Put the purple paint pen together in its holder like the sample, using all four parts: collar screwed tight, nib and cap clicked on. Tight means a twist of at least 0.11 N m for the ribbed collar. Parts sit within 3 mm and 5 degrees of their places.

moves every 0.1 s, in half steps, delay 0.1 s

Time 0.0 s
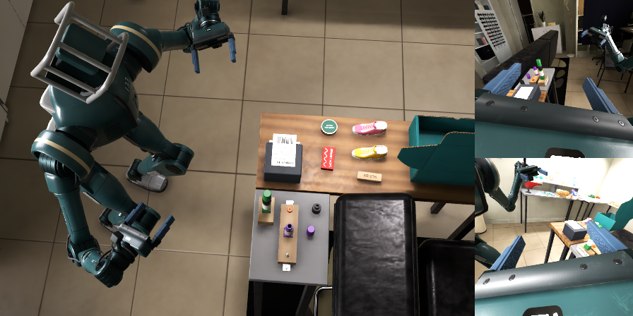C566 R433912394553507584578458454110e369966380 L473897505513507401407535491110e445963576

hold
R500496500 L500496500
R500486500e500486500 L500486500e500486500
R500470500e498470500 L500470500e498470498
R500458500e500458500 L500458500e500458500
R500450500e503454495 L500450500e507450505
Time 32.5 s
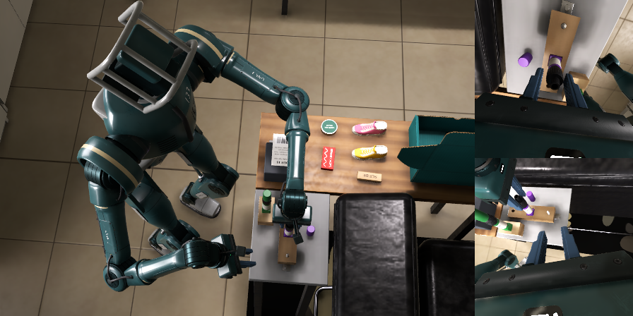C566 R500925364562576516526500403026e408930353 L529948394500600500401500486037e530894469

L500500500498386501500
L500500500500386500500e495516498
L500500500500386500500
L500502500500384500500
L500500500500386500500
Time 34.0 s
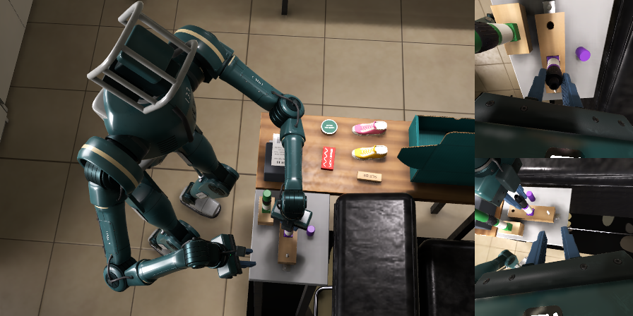C566 R500925364562576516526500403026e408930353 L529948394500600500593500464027e527903468

L500500500500532500500
L500500500500562500500
L503500501500588500500
L503500501500606500500
L503500501502612499500
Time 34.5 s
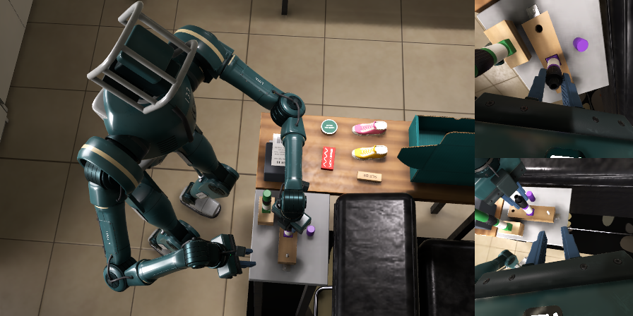C566 R500925364562576516526500403026e408930353 L529948394500600500563500423027e528900469

L500500500502616499500
L500500500502614499500
L501500502502614499500
L501500502502616499500
L501500502502614499500
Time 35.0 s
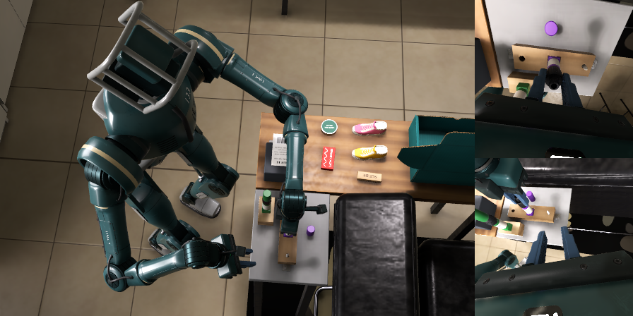C566 R500925364562576516526500403026e408930353 L529948394500600500462500408027e530896469

L501502502502614499500
L503502501502614499500
L503500501502614499500
L503500501502614499500
L503500501502616499500
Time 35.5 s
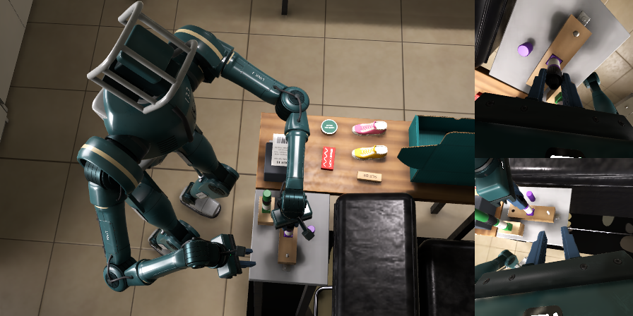C566 R500925364562576516526500403026e408930353 L529948394499600499401499489027e531893470

L503500501502616499500
L503502501501614497500
L502502499501612497500
L502502499499614498500
L502502499500614500500
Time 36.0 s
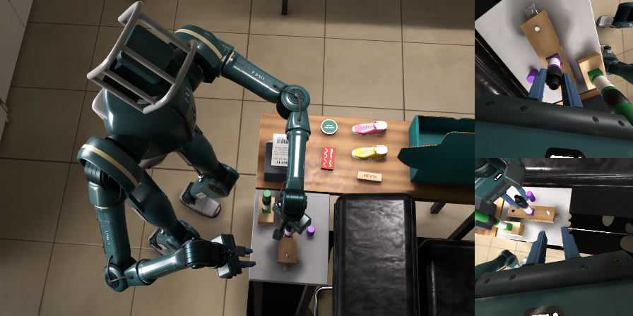C566 R499925364562576516526500403026e408930353 L529948394500600500444500583027e531890469

L502502499500614500500
L502502499502616499500
L500502500501616497500
L501502502501614497500
L503502501502614499500
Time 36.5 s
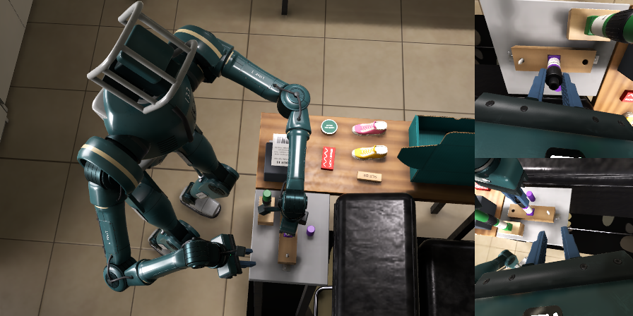C566 R499925364562576516526500403026e408930353 L529948394500600500546500589027e531888469

L503502501502612499500
L503502501502596499500
L503502501502578499500
L503502501501546497500
L503500501501516497500
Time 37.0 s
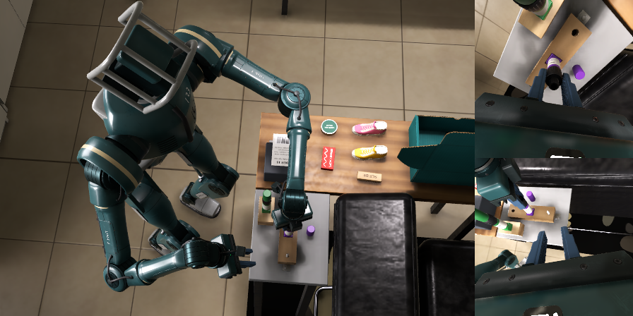C566 R499925364562576516526500403026e408930353 L529948394499600500598501522027e532887469

hold
hold
L503500501501498497510
hold
L499500498
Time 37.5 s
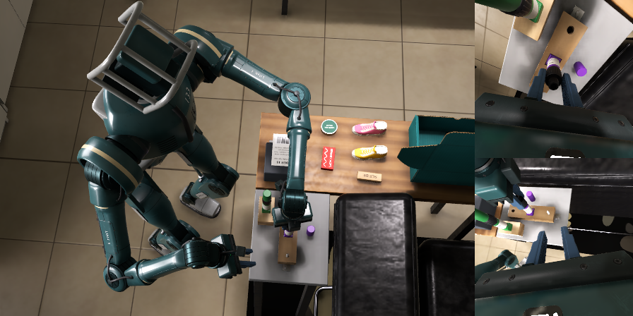C566 R500925364562576516526500403026e408930353 L529948395500600500598500519037e532887469

hold
L500500500500494500500
L500500500500468500500e498510501
L500500500500438500500
L498500501500412500500
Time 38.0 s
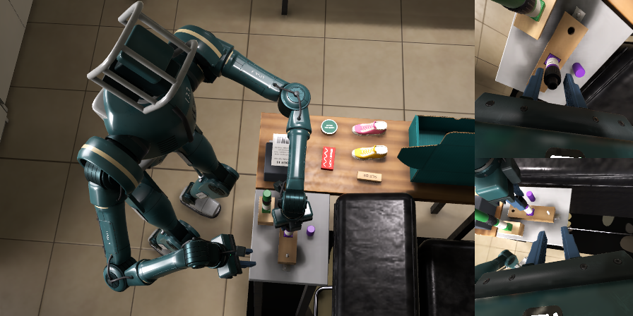C566 R500925364562576516526500403026e408930353 L529948394500600500594500535037e531889469

L500500500498396501500
L500500500498388501500
L500500500500384500500
L497500499500384500500
L499500498498384501500
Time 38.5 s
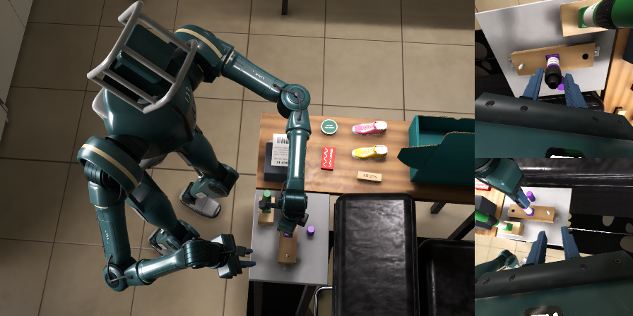C566 R500925364562576516526500403026e408930353 L529948394500600500521500598037e531890469

L500500500497386499500
L501500502500386500500
L500502500500384500500
L500502500500384500500
L500500500500386500500
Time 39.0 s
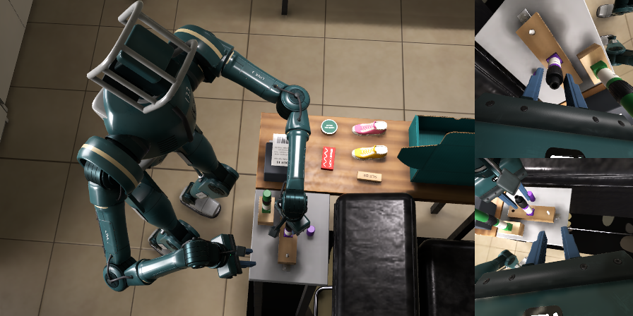C566 R500925364562576516526500403026e408930353 L529949394500600500424500565037e531892469

L500498500499386498500
L500500500499386498500
L498500501498386501500e498516501
L500500500498384501500
L500502500500386500500
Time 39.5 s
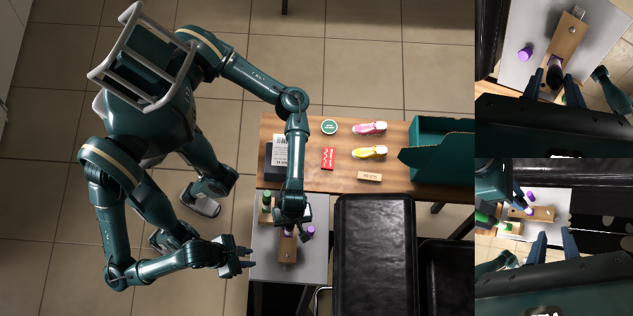C566 R500925364562576516526500403026e408930353 L529948394500600500407500464037e530895470

L500500500500386500500
L500500500500386500500
L500500500499386498500
L500500500499386498500
L497500499500386500500
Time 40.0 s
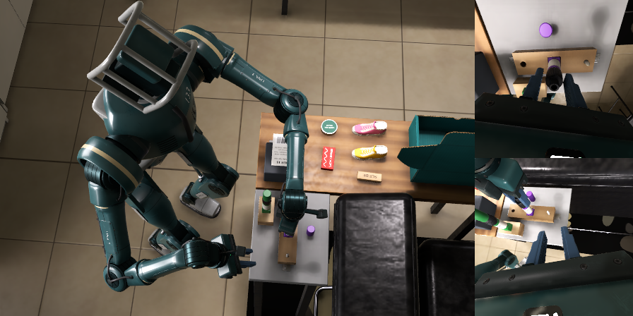C566 R500925364562576516526500403026e408930353 L529948394500600500487500401037e529898469

L499500498500386500500e490520497
L500500500500386500500
L500500500498388501500
L500500500500402500500
L500500500500422500493
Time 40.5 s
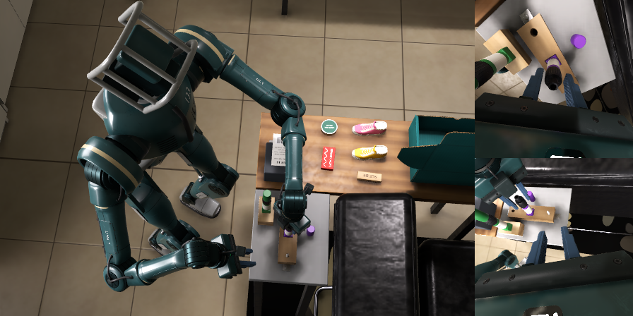C566 R500925364562576516526500403026e408930353 L529948394500600500580500440037e527902469

L500502500500456500500
L500502500500486500493
L500500500
L500500500500500500493
hold
L500500500500506500493
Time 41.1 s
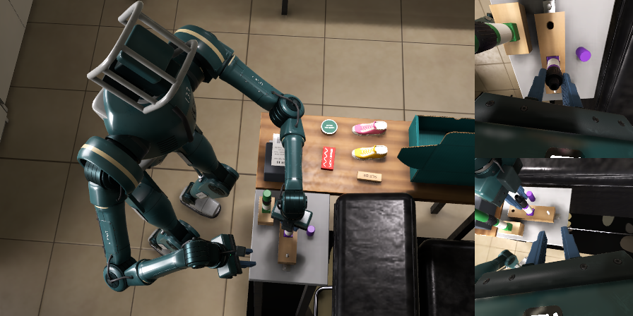C566 R500925364562576516526500403026e408930353 L529948394500600500593500464027e527903469

L500500500500532500500
L500500500500560500500
L501500502500588500500
L501500502500606500500
L501500502502610499500
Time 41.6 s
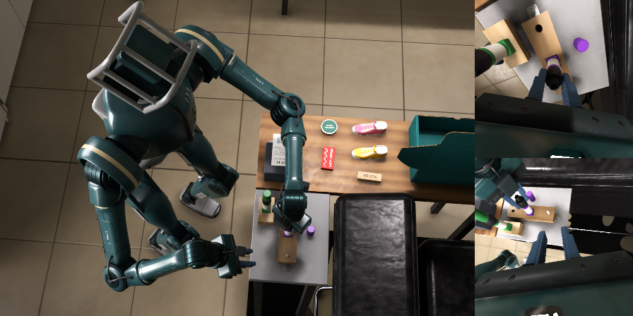C566 R500925364562576516526500403026e408930353 L529948394500600500563500423027e528900469

L500500500502614499500
L500500500502616499500
L501500502502614499500
L501500502502614499500
L501500502502614499500
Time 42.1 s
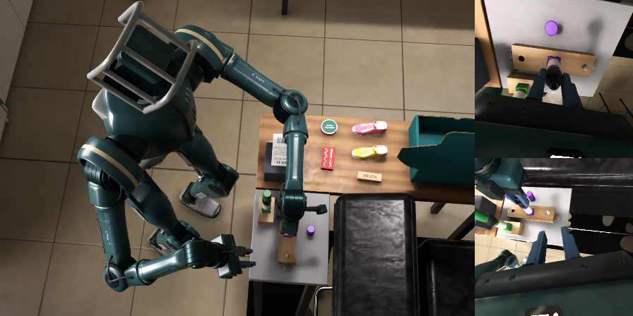C566 R500925364562576516526500403026e408930353 L529949394500600500462500407027e530896469

L501500502502612499500
L503500501502612499500
L503500501502612499500
L503500501502614499500
L503500501502616499500
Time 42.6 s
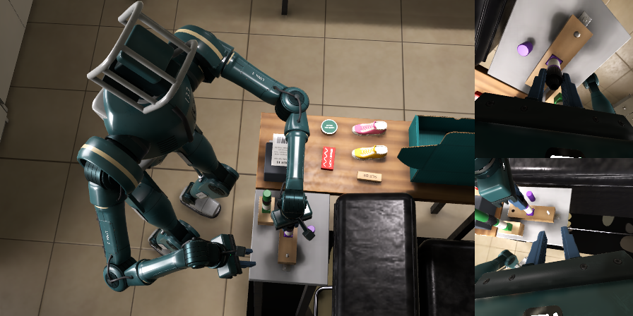C566 R499925364562576516526500403026e408930353 L529949394499600500401499487027e530893469

L503500501501614497500
L503500501499614498500
L502498499500614500500
L502498499500600500500
L499500498500578500500
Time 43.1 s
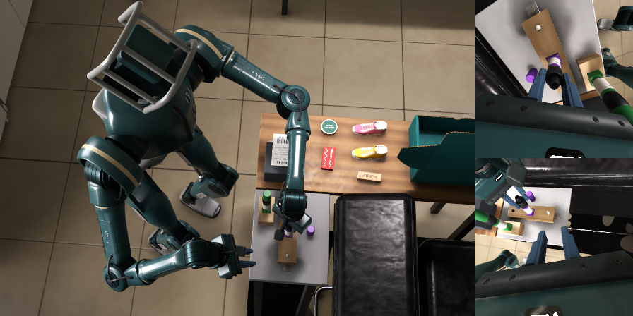C566 R500925364562576516526500403026e408930353 L529949394499600500439500579027e531891470

L500500500500548500500
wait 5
L497500499
hold
hold
R510510505 L497500499500502500511
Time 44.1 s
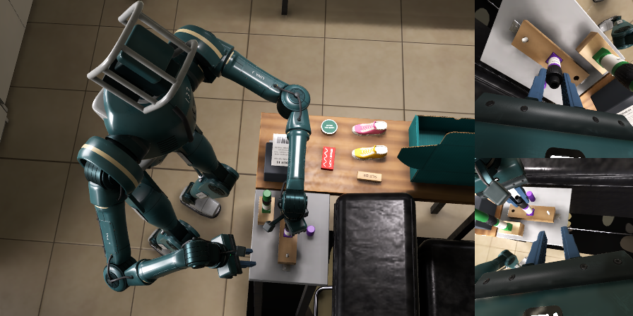C566 R500925364562576516526500403026e408930353 L529949394500600500463500593027e531890469

R520520510 L497498499
R535532515 L498484501
R547542519501500497500 L501468502500498500500
R558554526 L503454508499494503500
R565560528499500498500e536524536 L504450516496488508500e515490524
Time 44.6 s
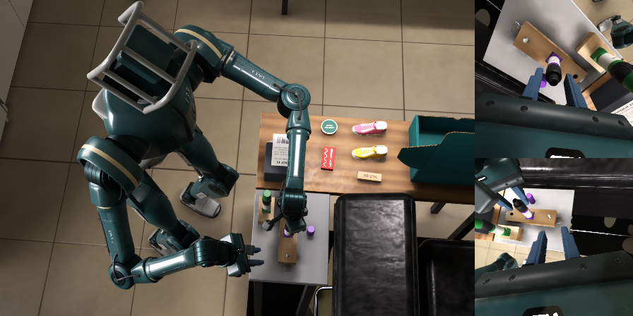C566 R508933367563576517526500403026e414934358 L529944394500600500463500593038e532887470

R568562531e539524539 L505458532489472517500
R566560531499500498500 L507470549483454525508
R561554527 L510476558480446528500
R550544520501500497500 L511476560478444527500
R535530515 L511474562475444526500
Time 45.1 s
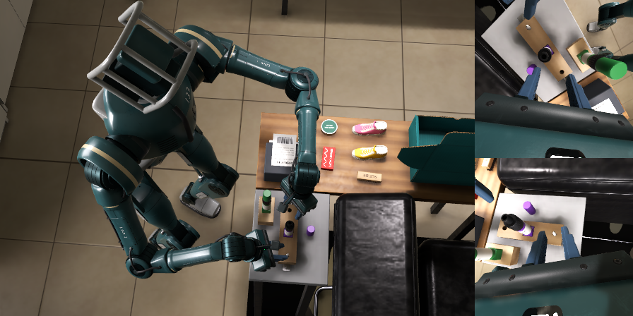C566 R526949375564575517526500403026e424938366 L531934406484597483433502574046e539891493

R522520509499500498500 L514472563470444523500
R510510505 L518472562469444520500
L520474555469446515500
L517476547470450511500
L514480540474458509500
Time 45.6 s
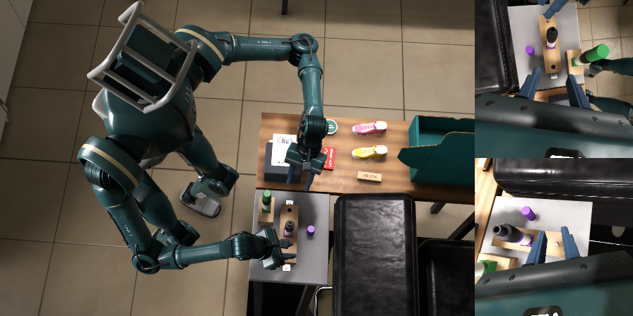C566 R530953376565574517526500403026e425939368 L536927422485584449404501530046e537895526

L513484529481470507500
L509490520489482504500
L503496509494492502500
hold
L500500500500500500500
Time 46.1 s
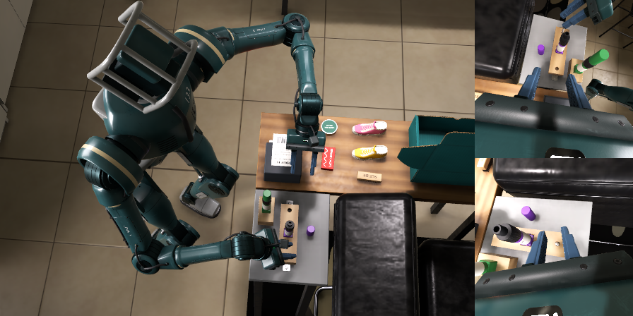C566 R529953376565574517526500403026e425939368 L538924428494576436400500509046e534895537

hold
R500502500
R498512501
R494526500
R494534500
R496536499
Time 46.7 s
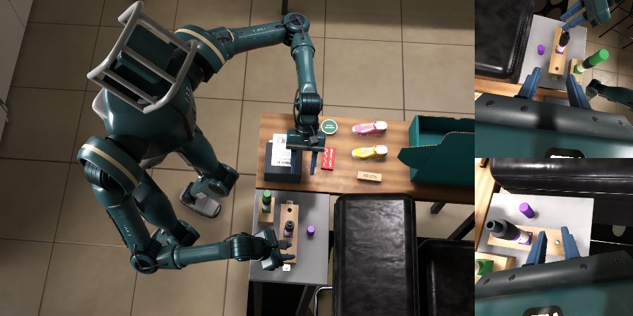C566 R529958376564574517526500403026e423940369 L538924428494577436400500509046e534895537

R498534501
R500526500
R500514500
hold
R500500500
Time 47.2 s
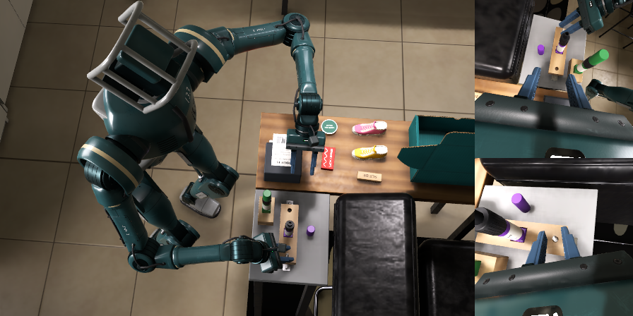C566 R528963376565574517525500403026e422941370 L538924428494577436400500509046e534895537

R500500500500500500474
hold
hold
hold
hold
hold
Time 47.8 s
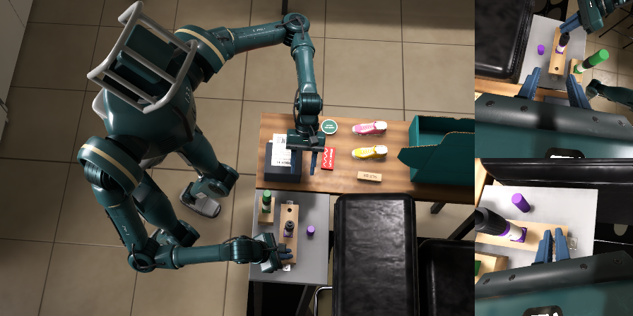C566 R528964376565574517526500403006e422941370 L538924428494577436400500509046e534895537

hold
hold
R500488500
R500474500e507498502
R498466505
R496462512
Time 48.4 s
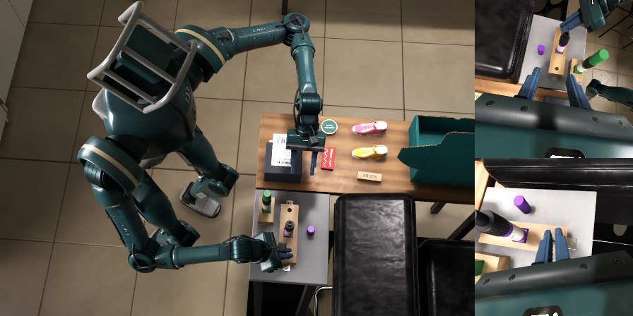C566 R528960376565574517525500403006e423941370 L538924428494577436400500509046e534895537

R490452525
R483442536
R479434543
R479430548502500499500
R481438543
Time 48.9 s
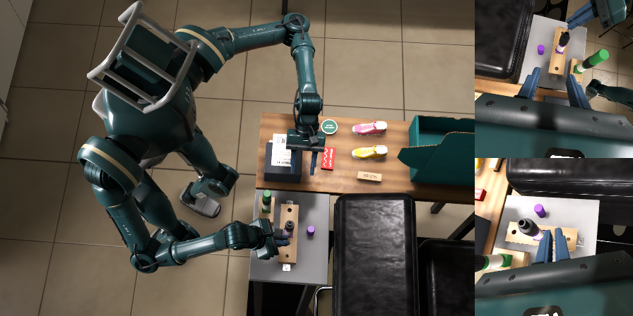C566 R524943386565574517526500403007e425939369 L538924428494577436400500509046e534895537

R485446535500500500500
R490464525
R493476515
R496488508
hold
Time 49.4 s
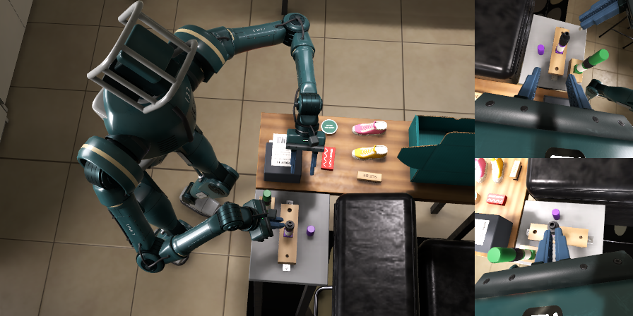C566 R521934392565574517526500403007e429938369 L538924428494577436400500509046e534895537

hold
hold
R512502504
R522504507
R531506508e522500515
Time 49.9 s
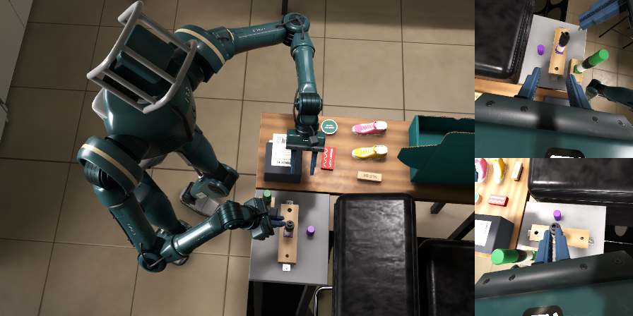C566 R523934393564574517526500403007e431938370 L538924428494577436400500509046e534895537

R533508509
R529508509
R522506507
R510508505
R503510501
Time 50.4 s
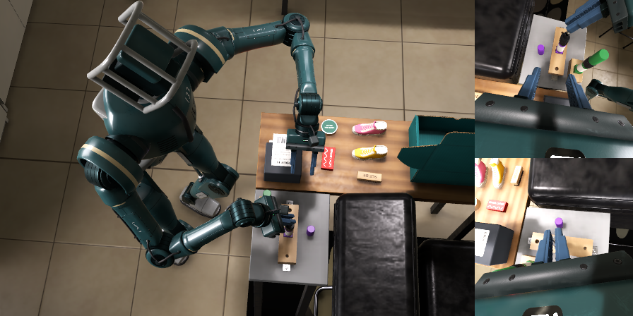C566 R530936395565574517526500403007e435937372 L538924428494577436400500509046e534895537

R499512498
R499510498
R500506500
hold
hold
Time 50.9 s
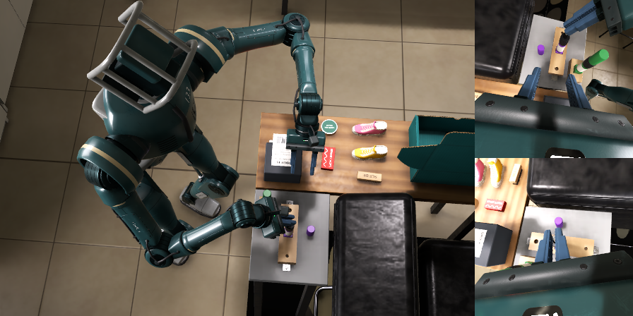C566 R530938395565574517526500403007e434938373 L538924428494577436400500509046e534895537

R500508500
R500514500
R500516500
R500512500
R500518500
R500522500
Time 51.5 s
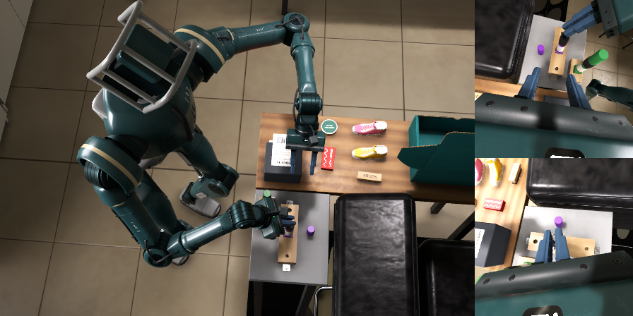C566 R530940395566573517526500403007e433939373 L538923428494576436400500509046e534895537

R500522500
hold
R500512500
R500504500
R500496500
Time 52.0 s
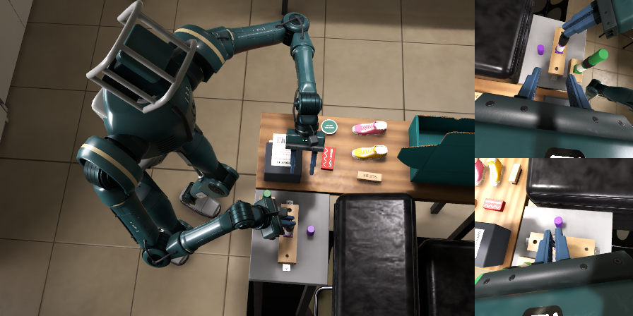C566 R530940395566573517526500403007e433939373 L538924428494577436400500509046e534895537

R500490500
R500488500
hold
hold
hold
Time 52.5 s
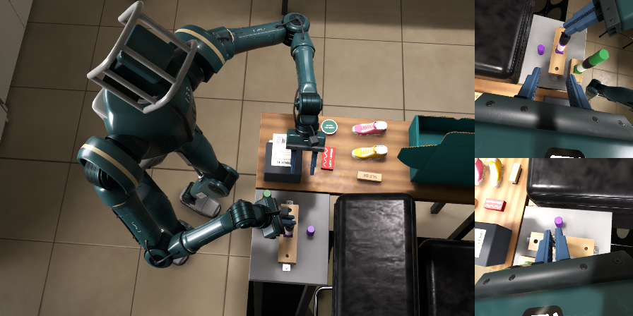C566 R530939395565574517526500403007e434938372 L538924428494577436400500509046e534895537

R500506500 L502510489
R500512500500500500515 L506524476
R500512500 L509540461497500499500
R497504499 L513550448496500499500
R488496496 L518560436496500499500
